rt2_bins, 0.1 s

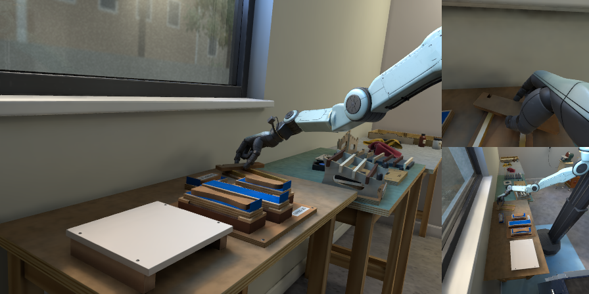R 801 -295 -9, 23 49 -84, 90 -43 0, 23, tips 19 27 148, 20 86 150, 8 52 84, -13 48 75. Base. Camera 162 986 304, 49 -85 -18, -86 -51 8

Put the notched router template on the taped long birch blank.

0 128 128 128 128 128 128 237 128 128 128 128 128 128 128 128 127 128 128 127 128 128 128
